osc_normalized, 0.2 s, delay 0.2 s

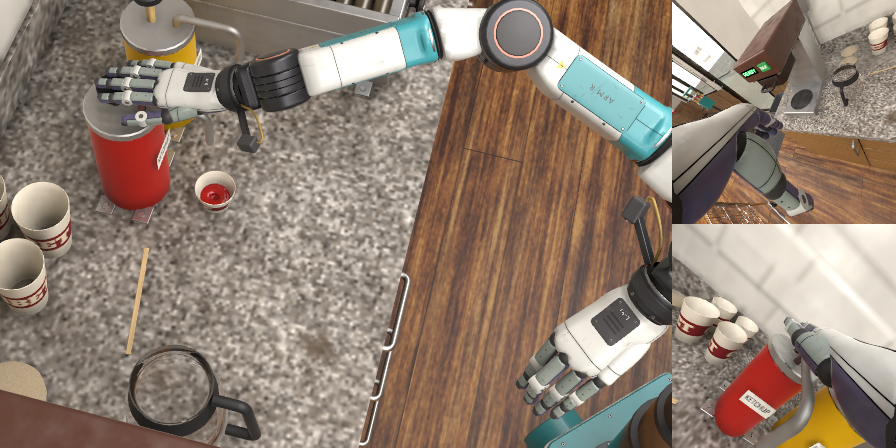R 635 -692 198, 28 -24 -93, 70 -61 37, 29, tips 55 104 74, 27 143 89, 4 154 92, -18 145 88, -39 120 81. L 447 -48 433, 0 0 -100, -100 0 0, 93, tips 15 10 122, 21 -103 119, 4 -105 123, -13 -106 119, -28 -102 98. Camera 966 190 1556, -30 -40 -87, -86 51 6

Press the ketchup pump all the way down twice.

[0.000, 0.000, 0.000, 0.000, 0.000, 0.000, 0.69, 0.000, 0.000, 0.000, 0.000, 0.000, 0.000, 0.001, -0.009, 0.006, 0.000, 0.000, 0.000, 0.000, 0.000, 0.000, 0.000, 0.000, 0.000, 0.000, 0.000, 0.000, -1.00, 0.000, 0.000, 0.000, 0.000, 0.000, 0.000, 0.000, 0.000, 0.000, 0.000, 0.000, 0.000, 0.000, 0.000, 0.000]
